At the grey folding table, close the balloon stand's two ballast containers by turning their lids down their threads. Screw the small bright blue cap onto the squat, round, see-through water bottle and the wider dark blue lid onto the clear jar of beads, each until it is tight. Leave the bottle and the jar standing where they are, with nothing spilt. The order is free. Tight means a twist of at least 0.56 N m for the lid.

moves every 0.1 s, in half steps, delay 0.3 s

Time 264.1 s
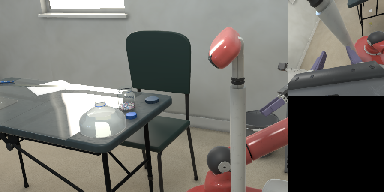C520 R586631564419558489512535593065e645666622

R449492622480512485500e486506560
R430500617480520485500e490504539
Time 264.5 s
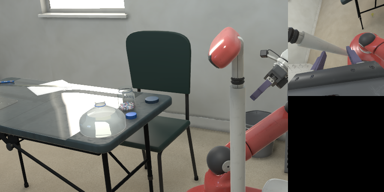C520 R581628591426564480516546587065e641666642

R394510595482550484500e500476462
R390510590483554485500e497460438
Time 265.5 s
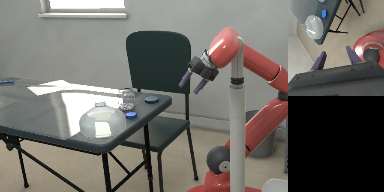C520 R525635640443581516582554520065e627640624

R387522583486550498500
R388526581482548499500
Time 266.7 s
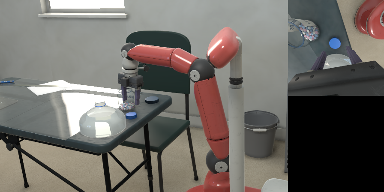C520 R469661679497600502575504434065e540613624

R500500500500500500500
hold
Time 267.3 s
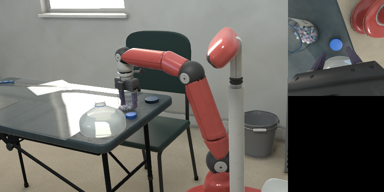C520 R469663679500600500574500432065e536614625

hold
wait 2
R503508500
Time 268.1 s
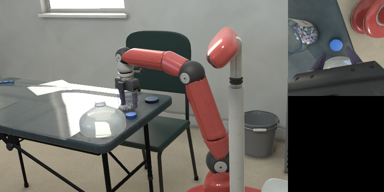C520 R469665680500600500574500433065e536614624

R504540502
R503528500
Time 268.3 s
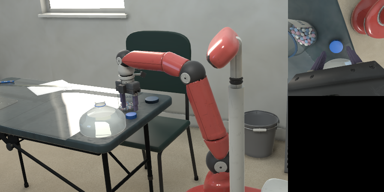C520 R470670680500600500574500433065e537614624

R503516500
R501506502
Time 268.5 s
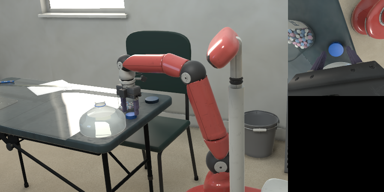C520 R470674680500600500574500433065e537614624

hold
hold
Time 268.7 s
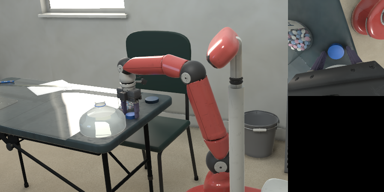C520 R470676680500600500574500433065e537614624

R503498500500500500495
hold
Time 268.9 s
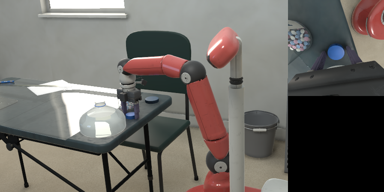C520 R470677680500600500574500433065e537614624

hold
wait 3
R503498500500500500460
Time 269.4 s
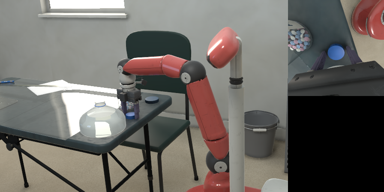C520 R470677680500600500574500433062e537614624

R503498500500500500460
R503498500498500501460
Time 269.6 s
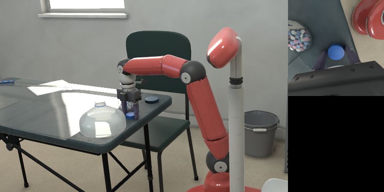C520 R470677680500600500574500433060e537614624

R501500502498500501490
R501500502500500500490
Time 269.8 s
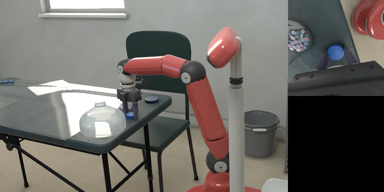C520 R470677680500600500574500433048e537614624

R501500502500500500490
hold
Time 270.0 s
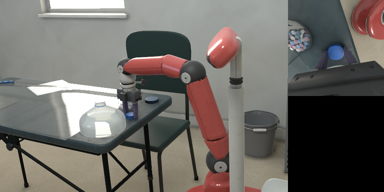C520 R470677680500600500574500433048e537614624

R503498500
hold
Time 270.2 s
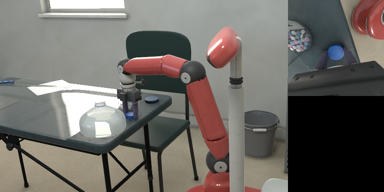C520 R470677680500600500574500433048e537614624

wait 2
R500488500502494503500
R500472500504486505500
R497448500507474509500
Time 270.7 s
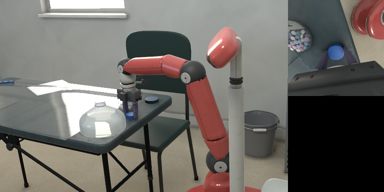C520 R470677680500600500574500433048e537614624

R494428499510464513500
R487408493517454518500
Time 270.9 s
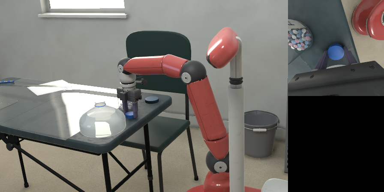C520 R470674680498600501577502436048e538614624

R476396489522448521500
R467396481525446521500
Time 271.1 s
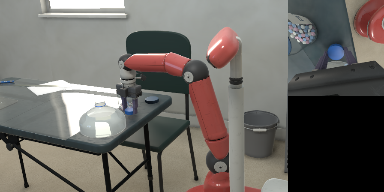C520 R469667680494600504584508447048e541613624

R459404474526446520500
R450422463523446513500
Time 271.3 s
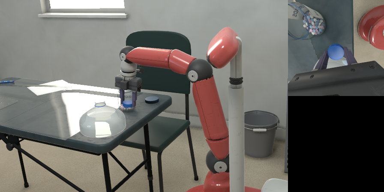C520 R466656679485598510592518465048e545612623

R443440454517446502500
R433470441508446488500
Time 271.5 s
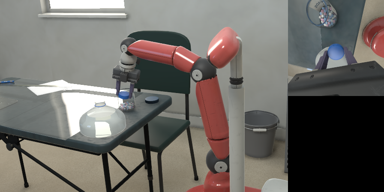C520 R462646676475596515595527486048e547612622

R429490434501448479500
R437506437494454474500
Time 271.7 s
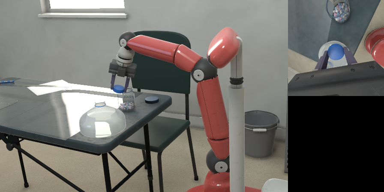C520 R456639671471594516596528507048e544612621

R450512447490462472500
R471516464489474470500
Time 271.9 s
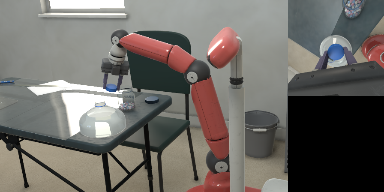C520 R448638664476596512594520526048e535614622

R487516477490484475500
R498512491492494481500
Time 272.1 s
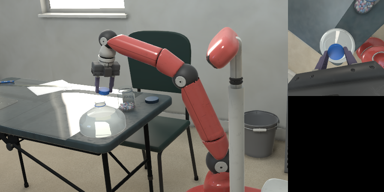C520 R442639658485599507591512539048e524618624

R506506498494498487500
R504504499
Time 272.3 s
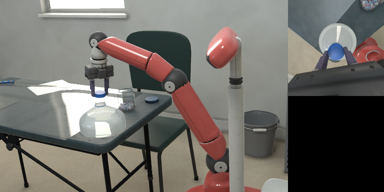C520 R440641655494600502589504545048e516622626

hold
R503500500
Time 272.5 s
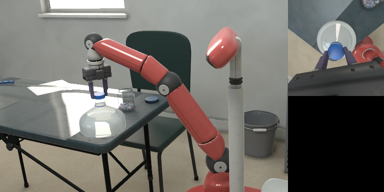C520 R440642655500600500589500545048e512625627

hold
hold
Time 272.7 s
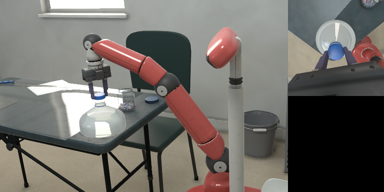C520 R440642655500600500589500546048e512625627

R502502499
R502506499
R502508496
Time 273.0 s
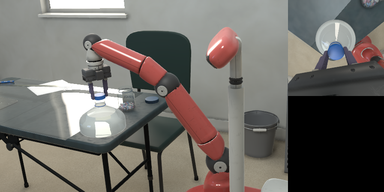C520 R440642655500600500589500546048e512625627

R502510496
R503510498
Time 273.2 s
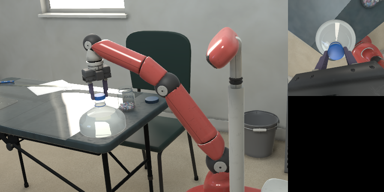C520 R440643655500600500589500546048e512624627

R503510500
R503506500
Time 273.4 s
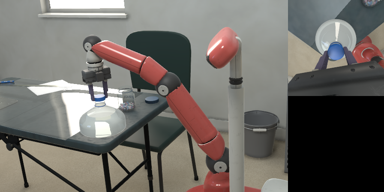C520 R440644654500600500589500545048e513624626

R503504500
hold
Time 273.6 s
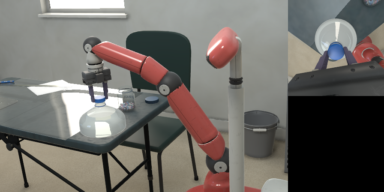C520 R440645654500600500589500545048e514623626

hold
hold
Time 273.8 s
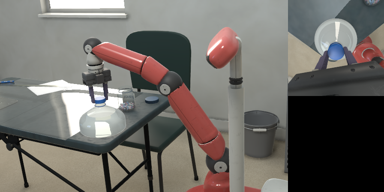C520 R440646654500600500589500545048e514623625

R501502502e492504493
R501504502500504500500
R500508500500520500500
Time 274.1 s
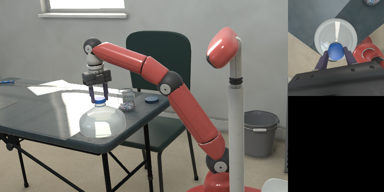C520 R440646654500600500589500546048e515623625

R503508500500540500500
R501506502501568502500
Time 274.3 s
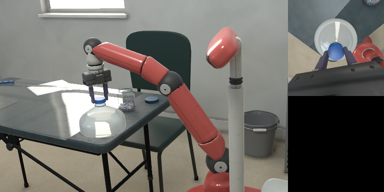C520 R440646654500600500589500545048e514623624

R501504502500594500500
R501506502500606500500
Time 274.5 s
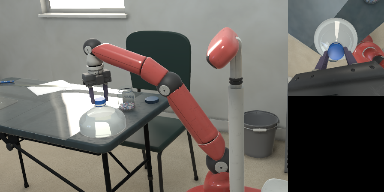C520 R440647654500600500593500537048e514623624

R502506503500608500500
R502506503500610500500
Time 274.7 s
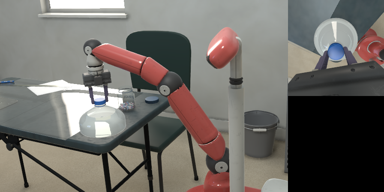C520 R440647654500600500600500510048e514623623

R502506503500610500500
R504506502500610500500
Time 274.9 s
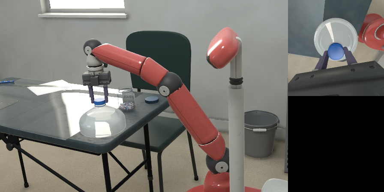C520 R440647654500600500596500471048e514623623

R504506502500610500500e492504481
R503506500500610500500
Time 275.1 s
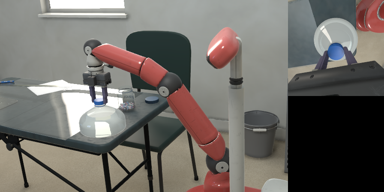C520 R440647654500600500577500436048e513624622

R503506500502610499500
R503506500500610500500
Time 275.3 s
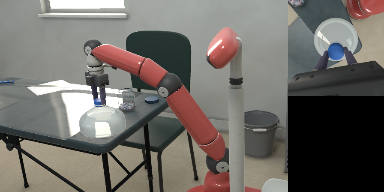C520 R440647654500600500546500411048e512624620

R503504500500610500500
R503506500500610500500
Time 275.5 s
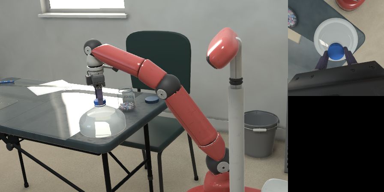C520 R440647654500600500508500400048e512624619

R503506500500610500500
R503506500499610498500
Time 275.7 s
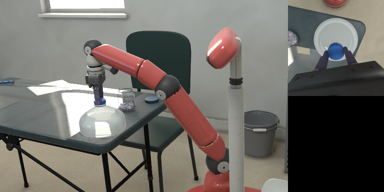C520 R440647654499600500469500405048e511625618

R503506500500610500500e485506481
R503506500500610500500
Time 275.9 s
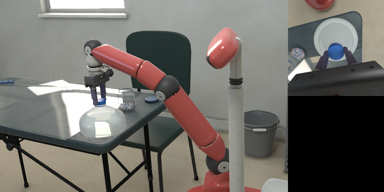C520 R440648654499600500434500425048e511625617

R503508500499610498500
R502510499499610498500
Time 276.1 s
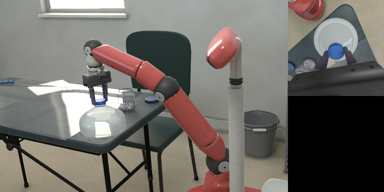C520 R440648654500600500410500456048e509626615

R500514500500608500500
R500516500500602500500
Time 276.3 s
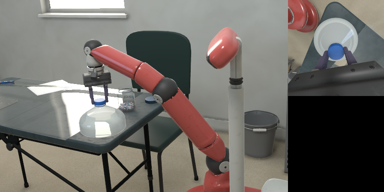C520 R440648654500600500400500495048e508626614

R500518500500592500500e487510480
R500518500500574500500e488510482
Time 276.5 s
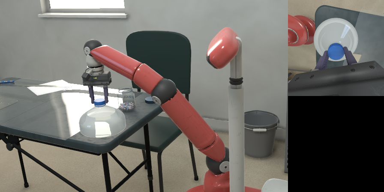C520 R440648654500600500406500534048e507627613

R498518501500556500500e492506483
R498518501500540500500e496504485
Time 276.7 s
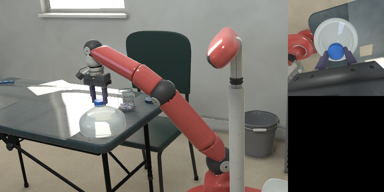C520 R440648654500600500424500565048e506628612

R498518501500528500500
R498518501500518500500
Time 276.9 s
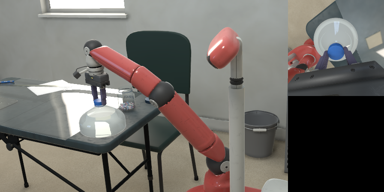C520 R440648654500600500440500580048e505629611

hold
hold
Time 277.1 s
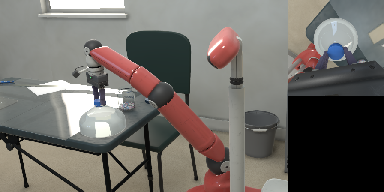C520 R440648654500600500449500586048e504629611

R500510500500504500500
R502502499500500500524
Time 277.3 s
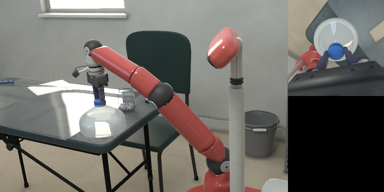C520 R440648654500600500452500587048e504629611

R503500500
hold
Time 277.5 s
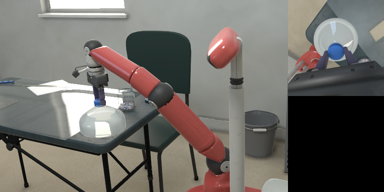C520 R440648654500600500451500587048e504629611

hold
R503496500
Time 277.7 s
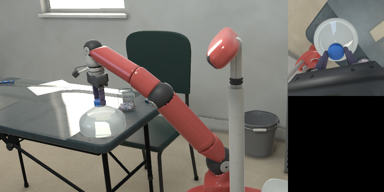C520 R440648654500600500451500587065e505629611

hold
hold
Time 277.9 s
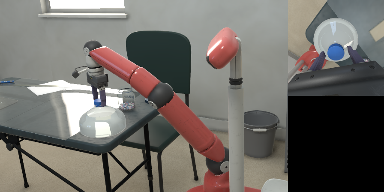C520 R440648654500600500451500587072e505629611

hold
R501490502501500504500
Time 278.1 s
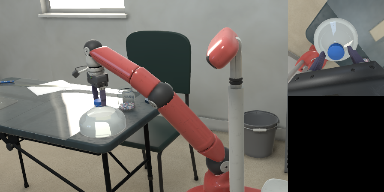C520 R440648654500600500452500588072e505629611

R501480504503498510503
R507470515509488521500
R514464527515476529505
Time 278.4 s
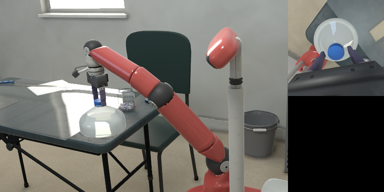C520 R440647654499600501452499588072e505629611

R527460547523458533500
R537462565532442531504
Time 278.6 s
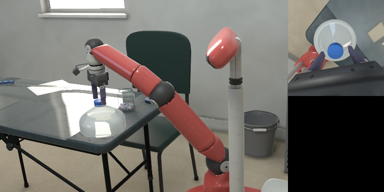C520 R440645655492600503449493586075e509626610

R549474581540430522500
R560488591546424509500
